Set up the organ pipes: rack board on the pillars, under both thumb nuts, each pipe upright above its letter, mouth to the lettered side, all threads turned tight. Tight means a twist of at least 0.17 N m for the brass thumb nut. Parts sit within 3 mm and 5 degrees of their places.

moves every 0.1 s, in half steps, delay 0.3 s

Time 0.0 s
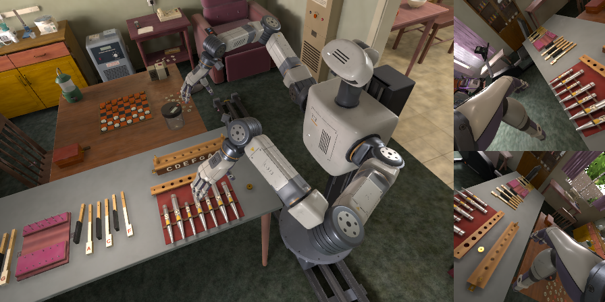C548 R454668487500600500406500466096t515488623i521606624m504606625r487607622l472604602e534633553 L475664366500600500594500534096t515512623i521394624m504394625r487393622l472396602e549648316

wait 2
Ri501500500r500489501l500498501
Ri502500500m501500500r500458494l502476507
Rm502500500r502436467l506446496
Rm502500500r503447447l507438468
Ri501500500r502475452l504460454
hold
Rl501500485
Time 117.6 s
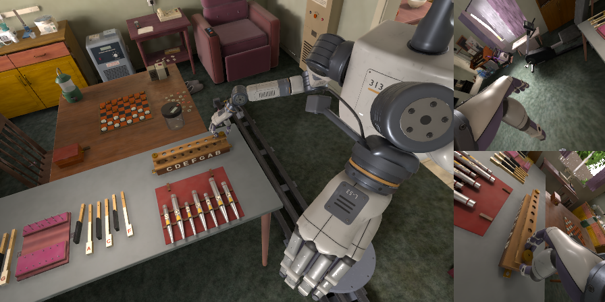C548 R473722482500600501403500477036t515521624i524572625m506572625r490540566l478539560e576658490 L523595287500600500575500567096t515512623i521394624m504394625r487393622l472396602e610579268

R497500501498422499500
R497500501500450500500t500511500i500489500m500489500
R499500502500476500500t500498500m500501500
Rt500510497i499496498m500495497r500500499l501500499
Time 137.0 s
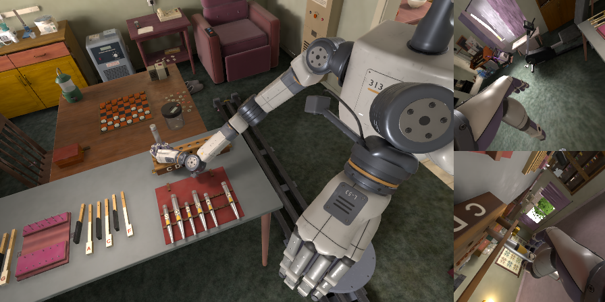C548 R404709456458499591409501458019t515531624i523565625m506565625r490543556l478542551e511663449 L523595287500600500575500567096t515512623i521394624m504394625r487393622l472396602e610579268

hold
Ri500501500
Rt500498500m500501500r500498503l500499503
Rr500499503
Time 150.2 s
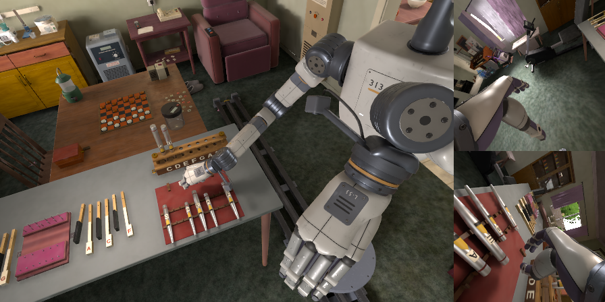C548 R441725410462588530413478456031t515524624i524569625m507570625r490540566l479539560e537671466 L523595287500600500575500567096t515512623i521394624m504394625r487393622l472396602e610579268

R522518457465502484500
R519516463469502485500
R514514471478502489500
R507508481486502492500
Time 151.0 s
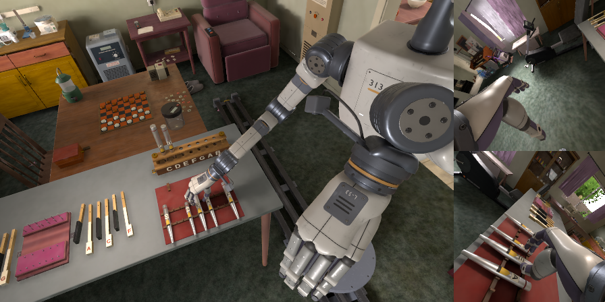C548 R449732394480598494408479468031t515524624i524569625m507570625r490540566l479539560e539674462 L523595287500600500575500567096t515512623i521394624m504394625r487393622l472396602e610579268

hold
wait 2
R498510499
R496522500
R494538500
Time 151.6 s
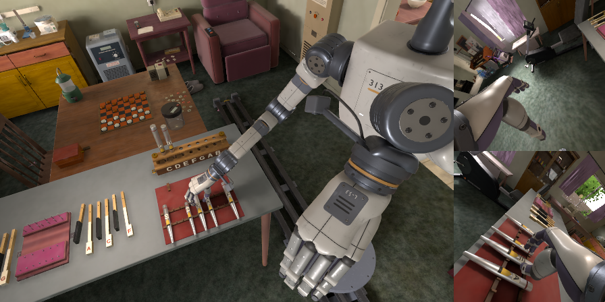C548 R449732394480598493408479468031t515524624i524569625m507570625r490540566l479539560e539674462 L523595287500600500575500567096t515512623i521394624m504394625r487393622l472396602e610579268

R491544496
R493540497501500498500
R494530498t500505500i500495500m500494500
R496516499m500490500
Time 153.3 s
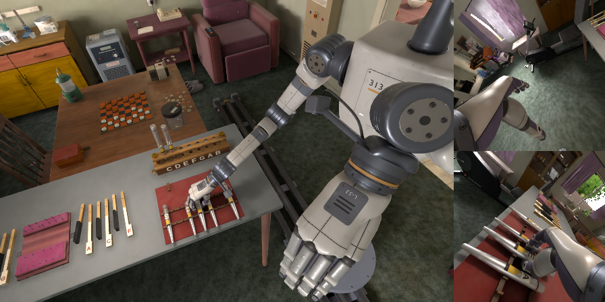C548 R447742393481598493408480468017t515530624i523562625m507561625r490540561l479539555e538676457 L523595287500600500575500567096t515512623i521394624m504394625r487393622l472396602e610579268

R494438521517500507500
R488432534526500510500e487482532
R484440545533498513500r499501499l500501499
R484454552537498515500
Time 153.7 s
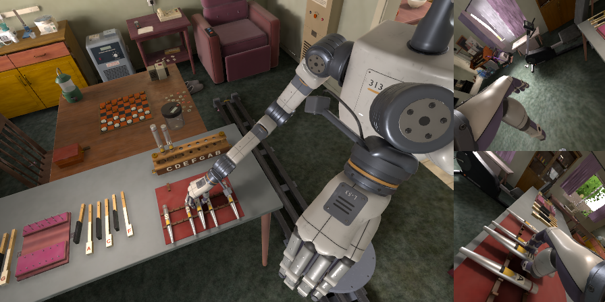C548 R446736394480598496408480467016t515530624i523562625m507561625r491541558l479540553e538675459 L523595287500600500575500567096t515512623i521394624m504394625r487393622l472396602e610579268

R483460553540498514500
R484458552540498514500r500502499l500501499
R484458552539498516500
R484460552541498516500
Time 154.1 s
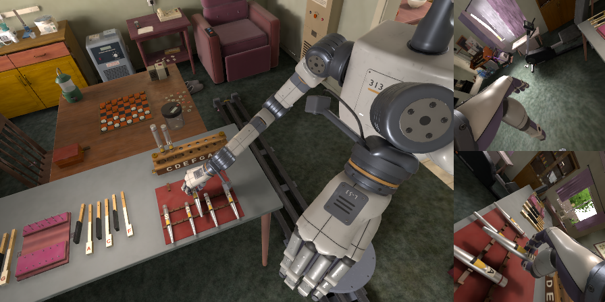C548 R443725404471594518410479462016t515530624i523562625m507561625r490542557l478541552e536672465 L523595287500600500575500567096t515512623i521394624m504394625r487393622l472396602e610579268

R483460553539498516500
R483460553540498514500
R483462553540498514500
R484462552539498516500
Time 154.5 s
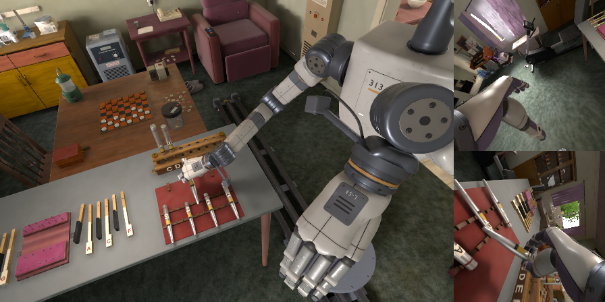C548 R440716416461582542413482455016t515530624i523562625m507561625r490543556l478542551e534669469 L523595287500600500575500567096t515512623i521394624m504394625r487393622l472396602e610579268

R483462553539498516500
R484460556539498516500e485474526
R484462556539498516500e485472526
R482462555539498516500
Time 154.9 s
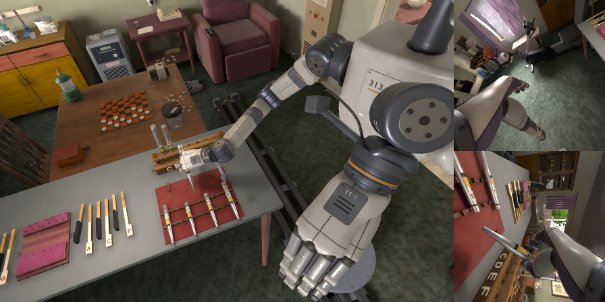C548 R436708427453564561415486449016t515530624i523562625m507561625r490543556l478542551e531665473 L523595287500600500575500567096t515512623i521394624m504394625r487393622l472396602e610579268

R482464555540500514500
R481466557540498514500
R480468561539498516500
R475476572539498516500
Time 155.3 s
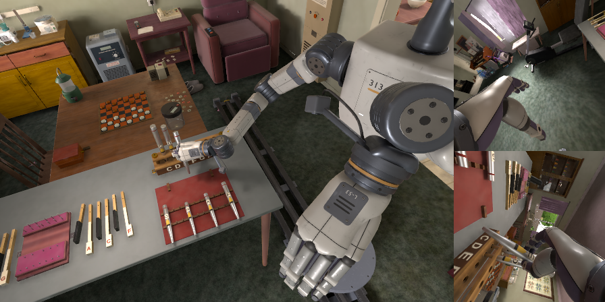C548 R433700438447543573417491445016t515530624i523562625m507561625r490543556l478542551e529660478 L523595287500600500575500567096t515512623i521394624m504394625r487393622l472396602e610579268

R472490581537500515500
R474502576530498512500
R481506559522498509500
R488506536513500505500
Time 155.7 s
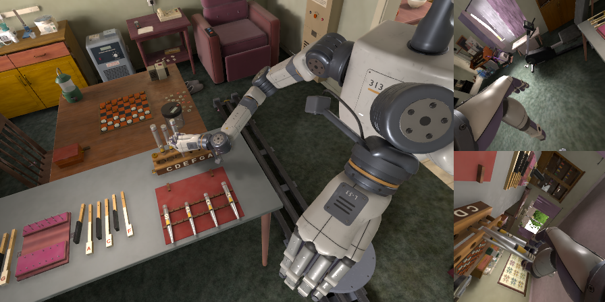C548 R429693450443516581418498443016t515530624i523562625m507561625r490543556l478542551e527654483 L523595287500600500575500567096t515512623i521394624m504394625r487393622l472396602e610579268

Re493492501
R499500502
hold
hold
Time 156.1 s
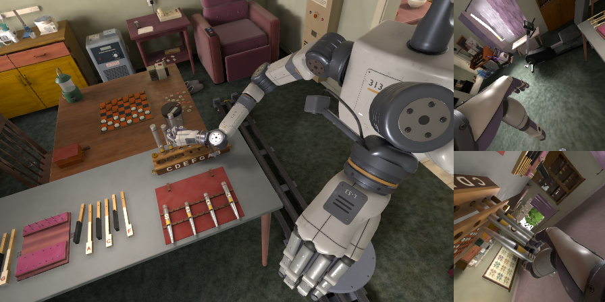C548 R424693463442498582418502442016t515530624i523562625m507561625r490543556l478542551e527652485 L523595287500600500575500567096t515512623i521394624m504394625r487393622l472396602e610579268

hold
R498514499
R498528499497502501500
R498548499
R497560501
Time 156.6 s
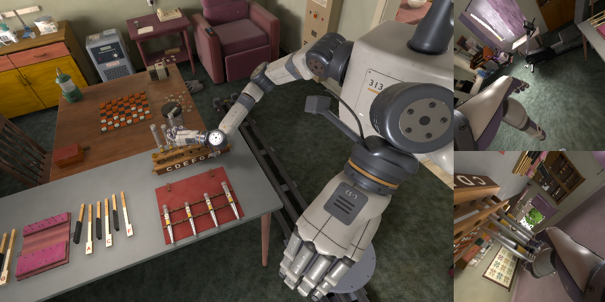C548 R424693463443498582418502443016t515530624i523562625m507561625r490543556l478542551e526651485 L523595287500600500575500567096t515512623i521394624m504394625r487393622l472396602e610579268

R500560500
R500546500499500497500
R500532500
R500520500
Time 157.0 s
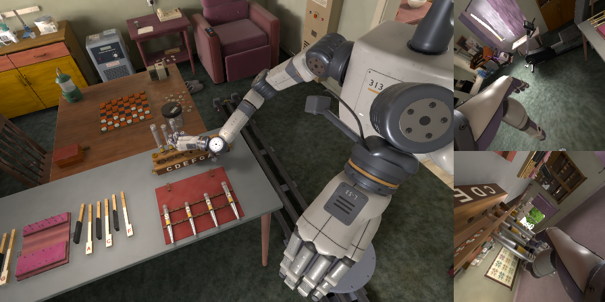C548 R424703463443499582418501443016t515530624i523562625m507561625r490543556l478542551e526656481 L523595287500600500575500567096t515512623i521394624m504394625r487393622l472396602e610579268

R502512501
hold
hold
R500500500
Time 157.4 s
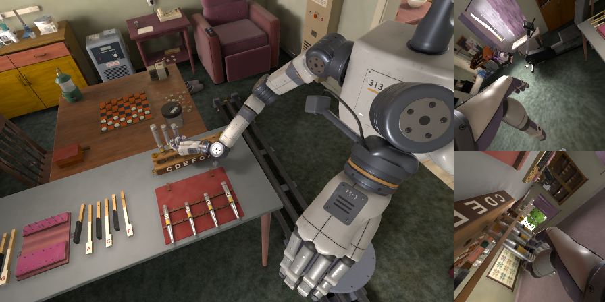C548 R424709463443500582418502443016t515530624i523562625m507561625r490543556l478542551e527660477 L523595287500600500575500567096t515512623i521394624m504394625r487393622l472396602e610579268

hold
Rt500511497i499495499m499494498
R500502500t500501500i500499500m500499500
Rt500498500i500502500m500502500
Rt500496500i500504500m500504500
hold
Rm500502500
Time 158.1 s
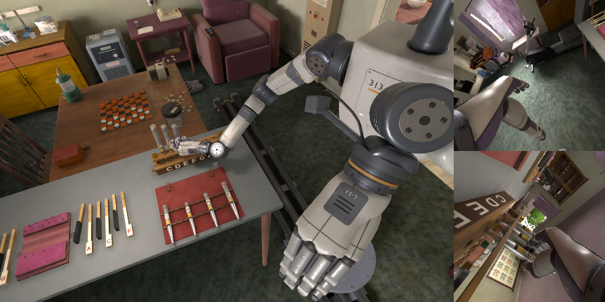C548 R424709463443500582418502443018t515529624i523562625m506562625r490543556l478542551e527660476 L523595287500600500575500567096t515512623i521394624m504394625r487393622l472396602e610579268

Rt500501500m500502500r500499502l500500502
R502500501t500501500i500501500r500498506l501498505
R506500496r500498504l500498503
R512500486r500497504l501498505
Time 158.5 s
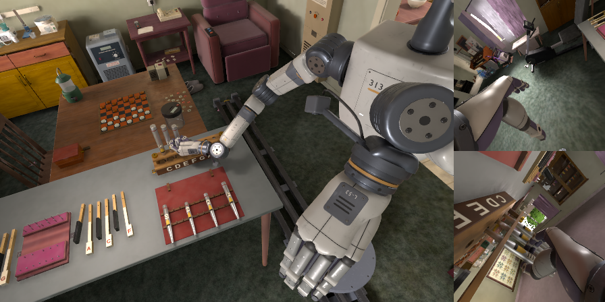C548 R424709463443500582418502443025t515526624i523566625m506566625r490543556l478542551e527660476 L523595287500600500575500567096t515512623i521394624m504394625r487393622l472396602e610579268

R527502466497500501500r500498504l500500503
R542504444492500499500
R551506438483500493500l500500502
R550510445474500490500r500500502
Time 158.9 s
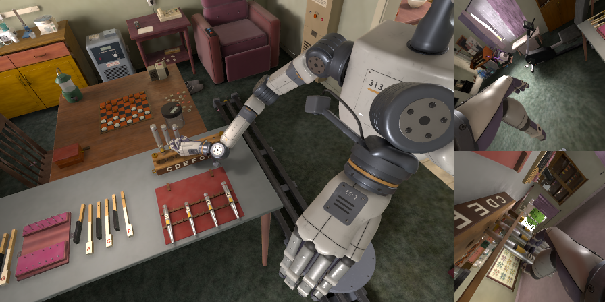C548 R425709462443500582418502443025t515527624i523567625m506567625r490541561l478540555e527660476 L523595287500600500575500567096t515512623i521394624m504394625r487393622l472396602e610579268

R548512457466500488500t500498500i500502500m500502500
R547516458464500488500r500501501
R544514460462500487500r500501501l501499501
R544514460464500488500e522502511
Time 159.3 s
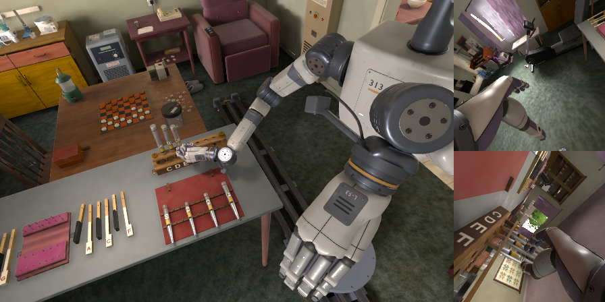C548 R434711451443511582418498443025t515527624i523567625m506567625r490539564l478540558e532663476 L523595287500600500575500567096t515512623i521394624m504394625r487393622l472396602e610579268

R544514460464500488500e522500511
R544514460464500488500e522502509
R544516460462502487500e527504509
R544516461462502487500
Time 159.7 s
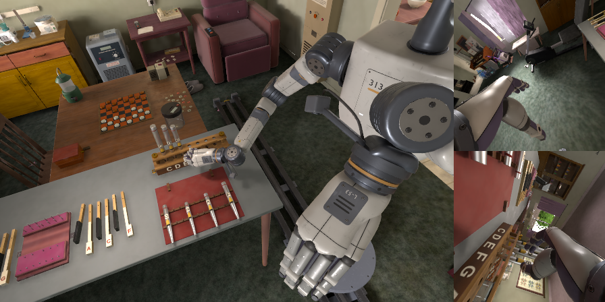C548 R443715443445536576417491445029t515525624i523569625m506569625r490540566l479539559e537664478 L523595287500600500575500567096t515512623i521394624m504394625r487393622l472396602e610579268

R545516462462500487500
R545516462462500487500
R545516462462500487500
R544516461462500487500
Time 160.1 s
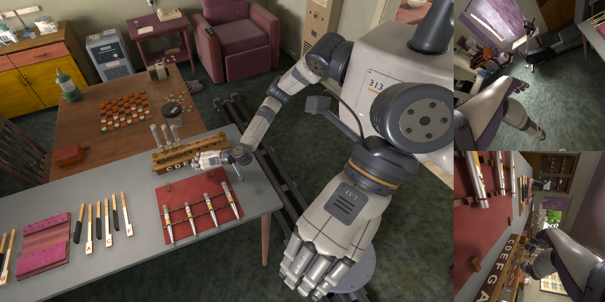C548 R451718435449556566416485448029t515525624i523569625m506569625r490540566l479539560e542665480 L523595287500600500575500567096t515512623i521394624m504394625r487393622l472396602e610579268

R544516461464500488500
R544516461464500488500e527500509
R544516461462500487500e527500509
R545518464462500487500e529500507
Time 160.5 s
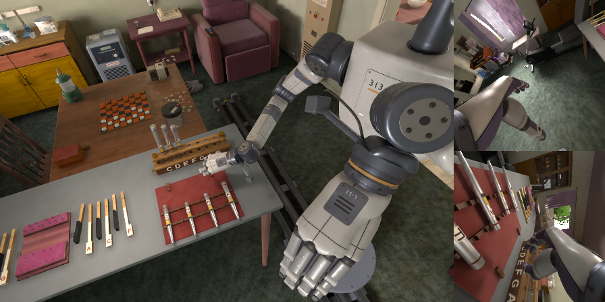C548 R461723426456577546414479453029t515525624i523569625m506569625r490540566l479539560e548665481 L523595287500600500575500567096t515512623i521394624m504394625r487393622l472396602e610579268

R545518464462500487500e533502505
R545520464462500487500e533502503
R543518463464500488500e532502500
R542518465466500488500e533502498
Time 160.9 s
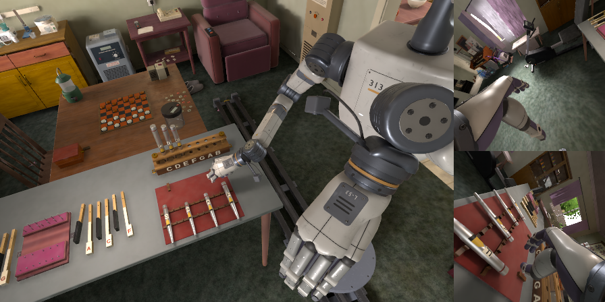C548 R470726417463590524412475459029t515525624i523569625m506569625r490540566l479539560e554666482 L523595287500600500575500567096t515512623i521394624m504394625r487393622l472396602e610579268

R533514470471500491500
R523512481479500494500
R513506488489500496500
R506504496494500498500
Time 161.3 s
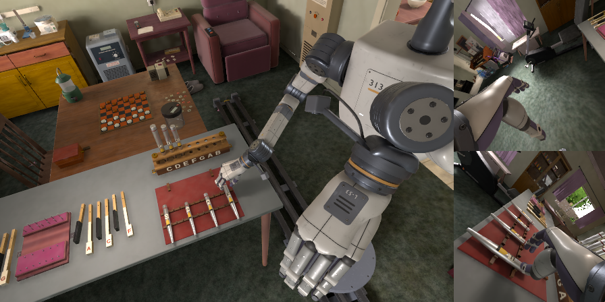C548 R479730409471596501410473466029t515525624i523569625m506569625r490540566l479539560e561666482 L523595287500600500575500567096t515512623i521394624m504394625r487393622l472396602e610579268

hold
hold
hold
hold
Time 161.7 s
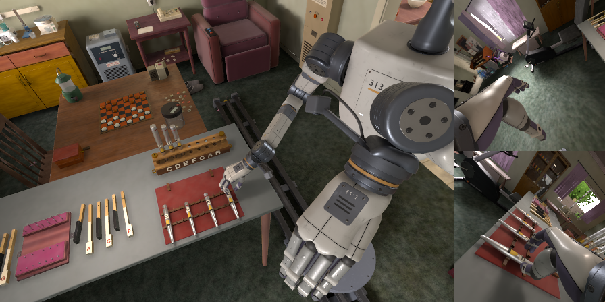C548 R483732405474596491409473469029t515525624i523569625m506569625r490540566l479539560e564666482 L523595287500600500575500567096t515512623i521394624m504394625r487393622l472396602e610579268

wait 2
R494508498501500498500
R491520496501500496500
R487536495501498496500
R487544495501498496500
R489540496
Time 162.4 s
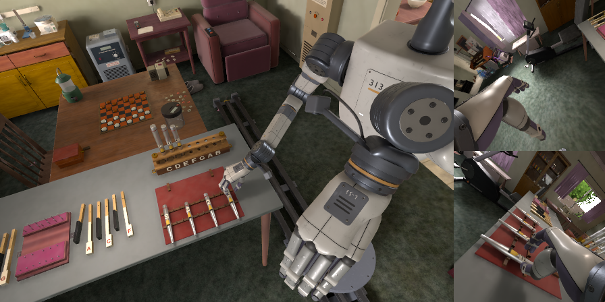C548 R482733406475596491409473469029t515525624i523569625m506569625r490540566l479539560e563667482 L523595287500600500575500567096t515512623i521394624m504394625r487393622l472396602e610579268

R493528497t500505500i500495500m500495500
R496514499
R498506499i500495500m500495500
Rt500504500i500494500m500494500
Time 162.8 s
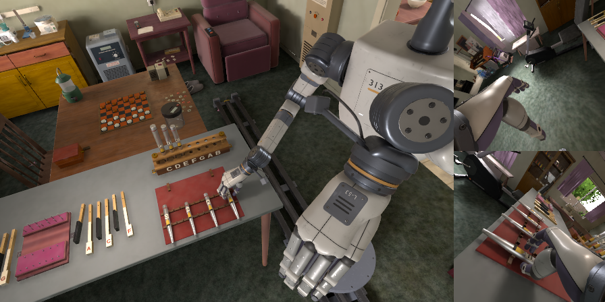C548 R480741405477597492409476468029t515525624i523569625m506569625r490540566l479539560e561669478 L523595287500600500575500567096t515512623i521394624m504394625r487393622l472396602e610579268

Rt500504500
Rt500500499i500499500m500499500
Rt501508498i499497499m500497498r500500499l500500499
Rt502515495i499494497m499494496r500500497l500500497
